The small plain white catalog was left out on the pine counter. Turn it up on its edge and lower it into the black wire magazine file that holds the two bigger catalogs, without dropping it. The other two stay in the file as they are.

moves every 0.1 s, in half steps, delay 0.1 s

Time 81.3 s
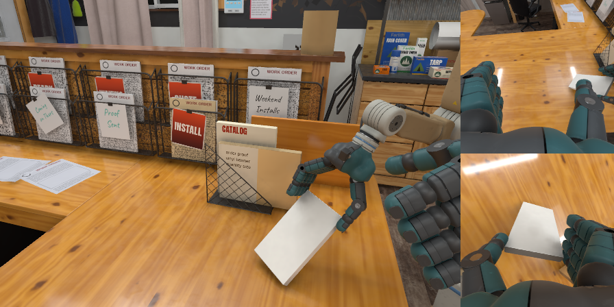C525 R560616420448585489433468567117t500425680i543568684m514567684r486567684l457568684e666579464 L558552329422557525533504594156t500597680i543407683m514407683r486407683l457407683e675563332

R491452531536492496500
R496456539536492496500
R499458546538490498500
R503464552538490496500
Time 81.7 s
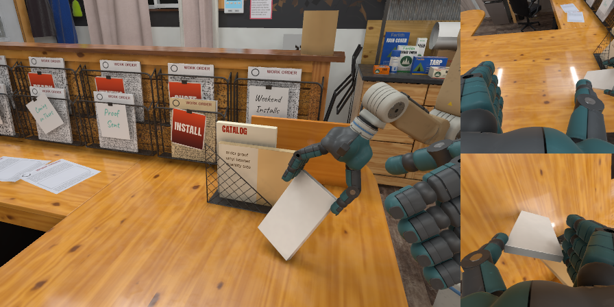C525 R558607426451587509428454552116t500425680i543567684m514567684r486567684l457567684e658579459 L558552329422557525534504594156t500597680i543407683m514407683r486407683l457407683e675563332

R506466556538492496500
R506470560538492498500
R507474562538492498500
R507480564538492496500
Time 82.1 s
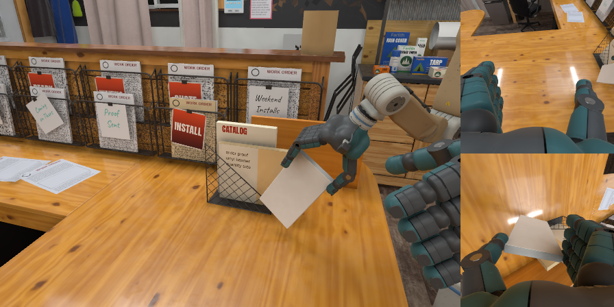C525 R558601437452584525424446535116t500425680i543567684m514567684r486567684l457567684e656579458 L558552329422557525534504594156t500597680i543407683m514407683r486407683l457407683e675563332

R507482564538492496500
R506486556536494496500
R503490546530494499500
R502494536524496499500
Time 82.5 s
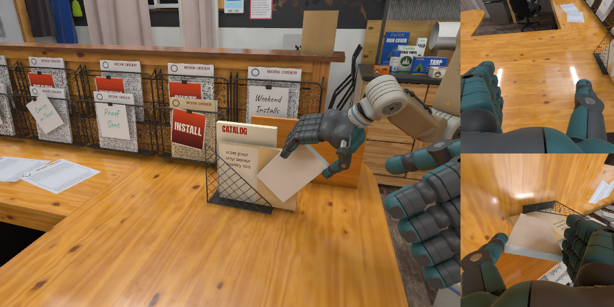C525 R559597452452575545420442513117t500424680i543567684m514567684r486567684l457567684e657579460 L558552329422557525534504594156t500597680i543407683m514407683r486407683l457407683e675563332

R503496526518498500500
R503494512512498499500
hold
R504494500502500502500
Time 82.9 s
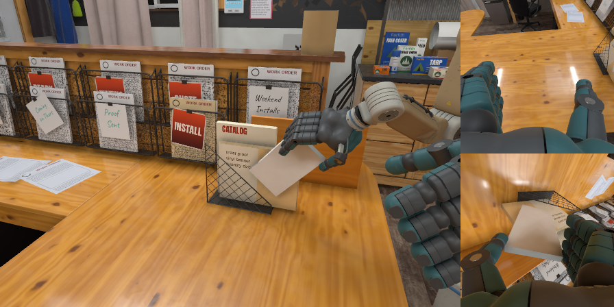C525 R559597458452570553419442503116t500425680i543567684m514567684r486567684l457567684e659579461 L558552329422557525534504594156t500597680i543407683m514407683r486407683l457407683e675563332

R504496500
hold
R502494502
R505492510496496504500
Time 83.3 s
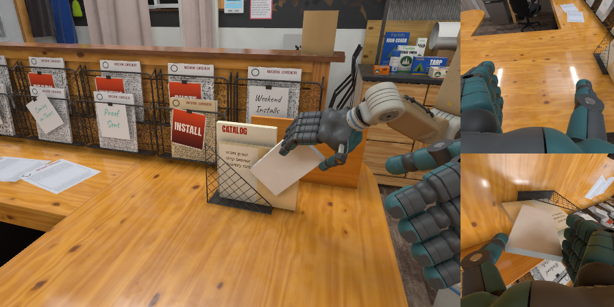C525 R559597458452570553419442502116t500425680i543567684m514567684r486567684l457567684e660579461 L558552329422557525534504594156t500597680i543407683m514407683r486407683l457407683e675563332

R508490519490492505500
R503490526486488501500
R491490527483486496500
R470492525486492485500
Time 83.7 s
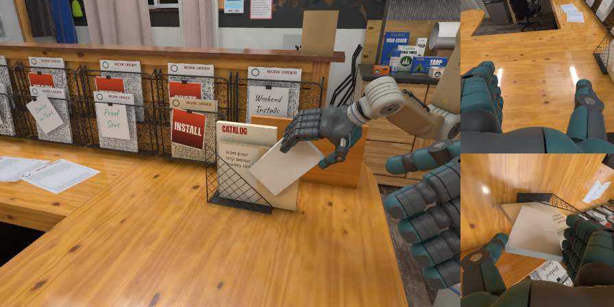C525 R559596462448572546420441502116t500425680i543567684m514567684r486567684l457567684e660578472 L558552329422557525534504594156t500597680i543407683m514407683r486407683l457407683e675563332

R454494521490498477500
R444496518491500473500
R444498520491500473500
R446500522491500475500
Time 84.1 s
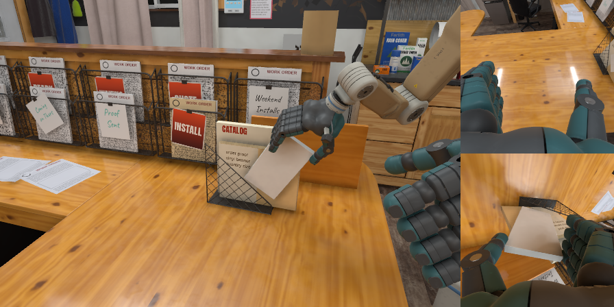C525 R550597467459583537411454504116t500424680i543567684m514567684r486567684l457567684e640568490 L557552329422557525534504594156t500597680i543407683m514407683r486407683l457407683e675563331

R448502522492500477500
R446504522490500477500
R442506522489500475500
R438510523489500475500
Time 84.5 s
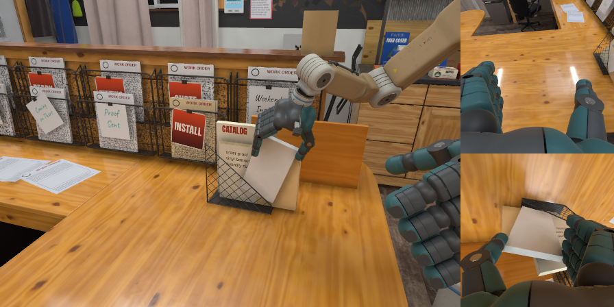C525 R538599471477592530404473507117t500424680i543567684m514567684r486567684l457567684e622556495 L558551329422557525533504594156t500597680i543407683m514407683r486407683l457407683e675563331

R440514522492500477500
R448514520492498481500
R458512517494498485500
R469508511497500490500
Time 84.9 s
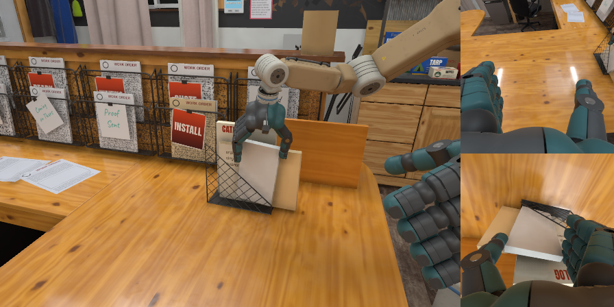C525 R525604476496597523401494509117t500424680i543567684m514567684r486567684l457567684e606546489 L557552329422557525533504594156t500597680i543407683m514407683r486407683l457407683e675563331

R483504506497500494500
R494500503
hold
hold
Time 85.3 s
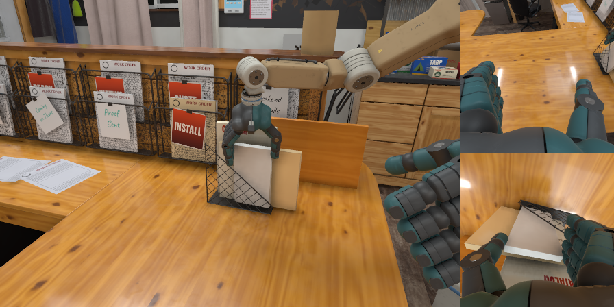C525 R520606478503598519400501509117t500424680i543567684m514567684r486567684l457567684e600541484 L558552329422557525533504594156t500597680i543407683m514407683r486407683l457407683e675563331

R504494500
R504496500
R504498500
R504502500
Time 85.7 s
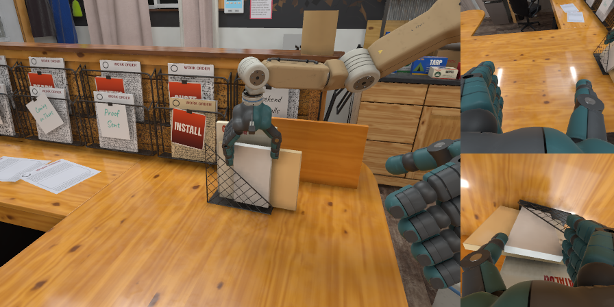C525 R519606478502598520400500509117t500424680i543567684m514567684r486567684l457567684e600542484 L558552329422557525534504594156t500597680i543407683m514407683r486407683l457407683e675563331

R504504500
R504502498
R504500498500500500500
R504502500
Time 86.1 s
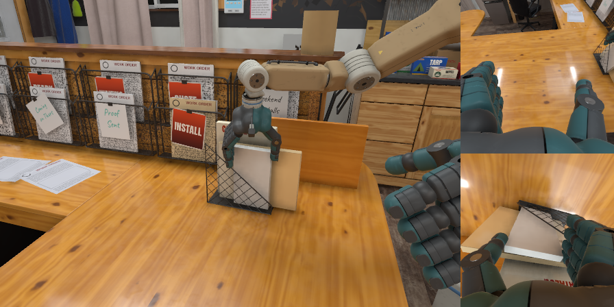C525 R519608478502598520400500509117t500424680i543567684m514567684r486567684l457567684e600542483 L558552329422557525534504594156t500597680i543407683m514407683r486407683l457407683e675563331

R504504500
R506494499
hold
hold
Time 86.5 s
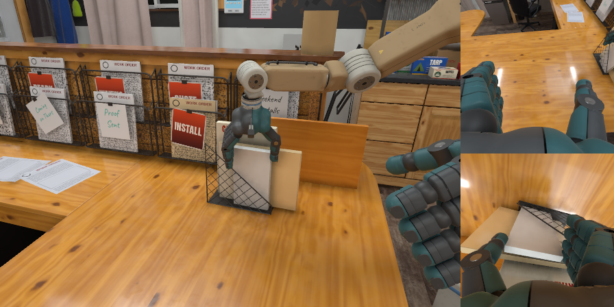C525 R519609478503598520400501509117t500424680i543567684m514567684r486567684l457567684e600542483 L558552329422557525534504594156t500597680i543407683m514407683r486407683l457407683e675563331

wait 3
Rt500513502i500495500m500495500r500495500l500496500
Rt500503501i500499500m500499500r500499500l500499500
Rt500499500i500501500m500501500r500501500l500501500
Rt500498500i500501500m500501500r500501500l500501500
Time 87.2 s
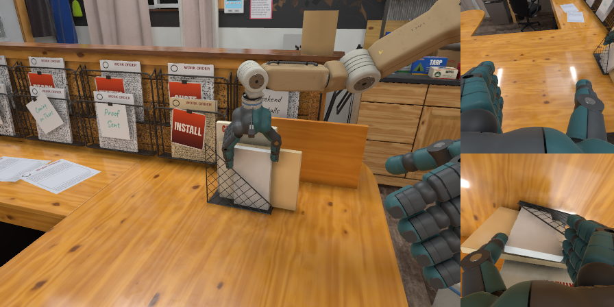C525 R520609478503598520400501509118t500424680i543568684m514568684r486568684l457568684e600542483 L558552329422557525534504594156t500597680i543407683m514407683r486407683l457407683e675563331

Rt500498500i500502500m500502500r500502500l500502500
Rt500498500i500502500m500502500r500502500l500503500
R504496498500500500500t500495500i500508500m500508500r500508500l500508500
Rt500495500l500510500
Rt500497500l500507500
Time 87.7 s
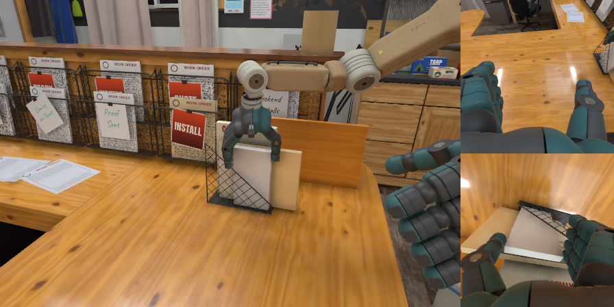C525 R519609478503598520400501509128t500419680i543573684m514573684r486573684l457573684e600542483 L558552329422557525534504594156t500597680i543407683m514407683r486407683l457407683e675563331

Rt500500501i500503500m500503500r500503500
R506488499t500498501i500505500m500505500r500505500l500505500
R506472499t500496501i500507500m500507500r500507500l500507500
R508450501500500504500t500497500i500505500m500505500r500505500l500505500
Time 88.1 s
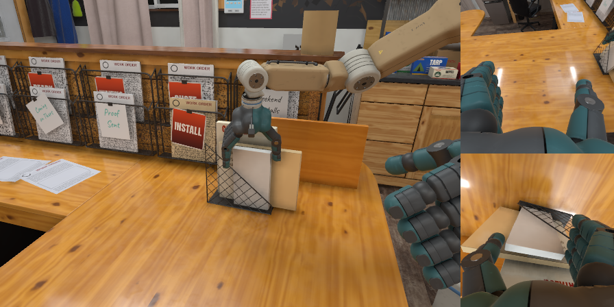C525 R519608478503598520400501509135t500417680i543578684m514578684r486578684l457578684e600542483 L558552329422557525534504594156t500597680i543407683m514407683r486407683l457407683e675563331

R516428500501500512500t500492500i500508500m500508500r500508500l500508500
R526422497502500520500t500492501i500506501m500506501r500506501l500506501
R532434499503500528500t500494501
R536450498503500532500i500506500m500506500r500506500l500506500
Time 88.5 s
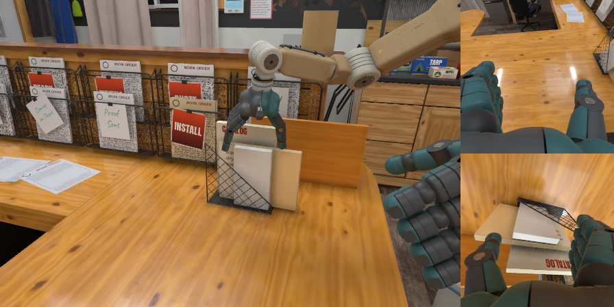C525 R522595478494598521401492508151t500410681i543587684m514587684r486587684l457587684e604542492 L557552329422557526534504594156t500597680i543407683m514407683r486407683l457407683e675563331

R542462496504500534500t500496499
R546466493503500532500
R550470493503500524500i500501499m500501499r500501499l500501499
R548476493502500516500
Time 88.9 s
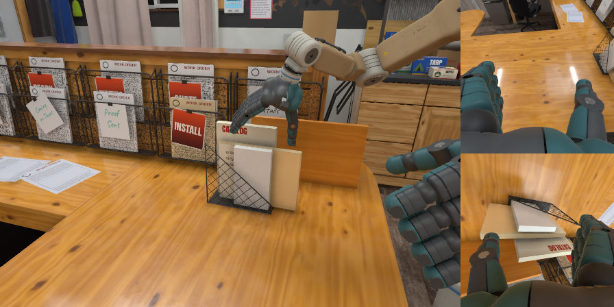C525 R529586477469592524406467508156t500405681i543593684m514593684r486593684l457593684e617544507 L558552329422557526534504594156t500597680i543407683m514407683r486407683l457407683e675563331

R530486497
hold
hold
hold
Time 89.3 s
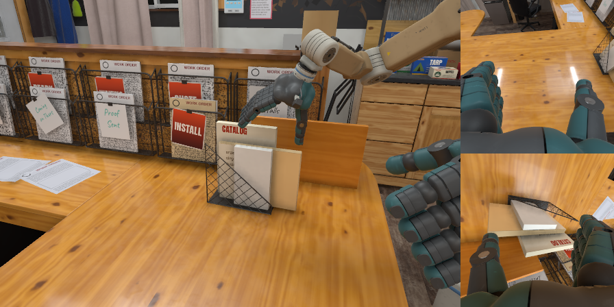C525 R535583476462589525409460507156t500403680i543593683m514593683r486593683l457593683e622544512 L558552329422557525534504594156t500597680i543407683m514407683r486407683l457407683e675563331

hold
hold
hold
hold
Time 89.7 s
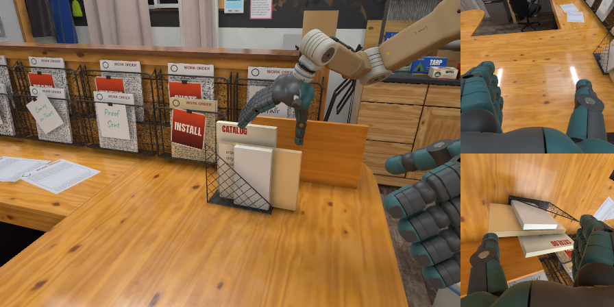C525 R535584476463590524409460507156t500403680i543593683m514593683r486593683l457593683e622543512 L558552329422557525534504594156t500597680i543407683m514407683r486407683l457407683e675563331

hold
hold
hold
R504496500
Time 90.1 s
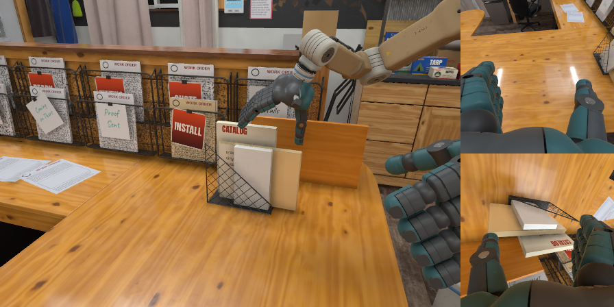C525 R535584476463590525409460507156t500403680i543593683m514593683r486593683l457593683e622543511 L558552329422557525534504594156t500597680i543407683m514407683r486407683l457407683e675563331

hold
hold
hold
hold
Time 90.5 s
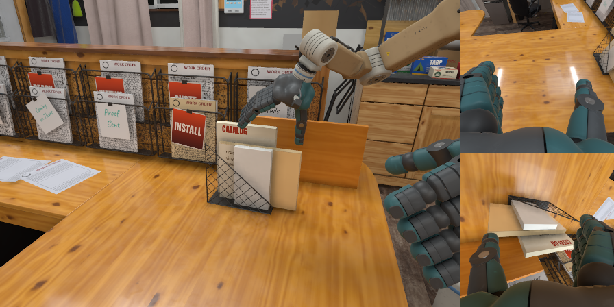C525 R535584476463590524409460507156t500403680i543593683m514593683r486593683l457593683e622543512 L558552329422557525534504594156t500597680i543407683m514407683r486407683l457407683e675563331

done
